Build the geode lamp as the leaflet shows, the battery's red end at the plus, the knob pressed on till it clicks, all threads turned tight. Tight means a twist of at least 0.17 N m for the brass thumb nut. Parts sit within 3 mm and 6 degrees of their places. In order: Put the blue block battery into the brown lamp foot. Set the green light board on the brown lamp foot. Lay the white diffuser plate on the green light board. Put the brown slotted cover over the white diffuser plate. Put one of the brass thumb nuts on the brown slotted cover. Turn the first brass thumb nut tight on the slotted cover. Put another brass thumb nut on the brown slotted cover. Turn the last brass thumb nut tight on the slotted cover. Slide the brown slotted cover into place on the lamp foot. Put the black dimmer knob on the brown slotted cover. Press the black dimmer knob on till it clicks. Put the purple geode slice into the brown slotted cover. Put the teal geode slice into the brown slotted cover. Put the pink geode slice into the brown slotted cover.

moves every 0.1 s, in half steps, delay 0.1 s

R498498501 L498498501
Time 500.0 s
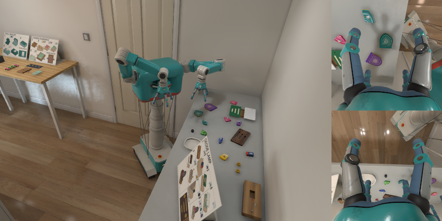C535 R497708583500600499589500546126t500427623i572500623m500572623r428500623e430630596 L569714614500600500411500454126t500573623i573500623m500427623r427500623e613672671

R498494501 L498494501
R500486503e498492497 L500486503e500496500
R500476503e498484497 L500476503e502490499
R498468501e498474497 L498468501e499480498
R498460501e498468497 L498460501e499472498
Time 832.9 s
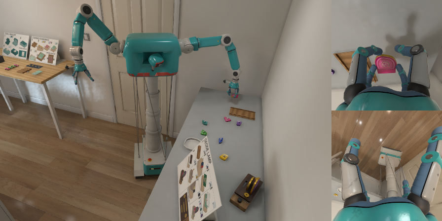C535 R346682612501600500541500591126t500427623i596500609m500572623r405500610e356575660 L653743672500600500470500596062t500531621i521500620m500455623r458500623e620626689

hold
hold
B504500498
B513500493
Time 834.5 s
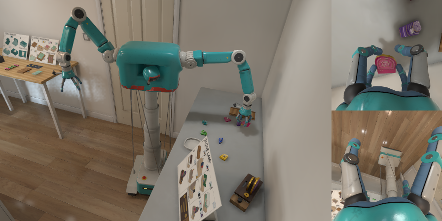C535 R335682582501600500562500579126t500427623i596500609m500572623r405500610e356575626 L647743565500600500494500600062t500531621i521500620m500455623r458500623e620626591

B541495484
R502496501 L503498508 B531494496
B520494503
B509493512
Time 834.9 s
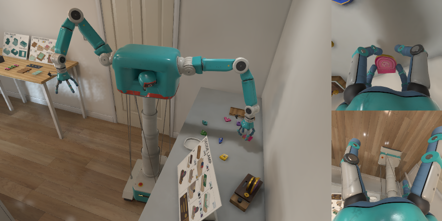C535 R330682576501600500569499572126t500427623i596500609m500572623r405500610e355575619 L639743531500600500504500600062t500531621i521500620m500455623r458500623e615626559

B506493518
B510494523
L499498497 B518495535
R497500487 B526495551
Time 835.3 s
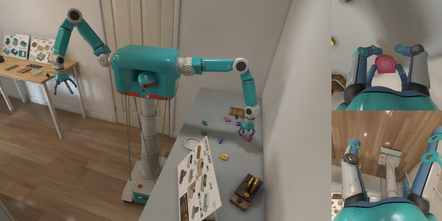C535 R330682571501600499568500574126t500427623i596500609m500572623r405500610e354575612 L640743532500600500502500600062t500531621i521500620m500455623r458500623e614626557

L499498493 B533496569
R498500495 B539497584
R502498501 L502498508 B545500594
L502498501 B549503595
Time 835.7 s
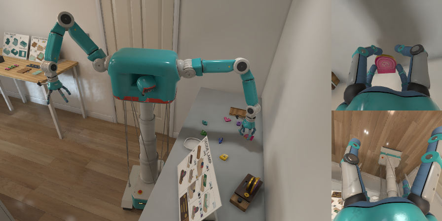C535 R330682539501600500559500581126t500427623i596500609m500572623r405500610e349575584 L643743537500600500490500599062t500531621i521500620m500455623r458500623e615626560

B553503597
L501500498 B555503598
B555505599
B553507593
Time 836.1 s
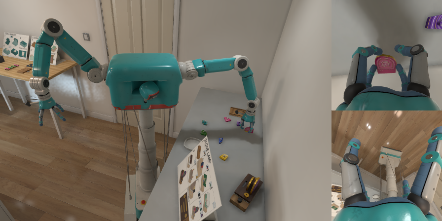C535 R344682486501600500539500592126t500427623i596500609m500572623r405500610e351575534 L648743555500600500468500595062t500531621i521500620m500455623r458500623e615626572

B551508580
B546509567
L502498499 B541510553
R496498505 B535511534
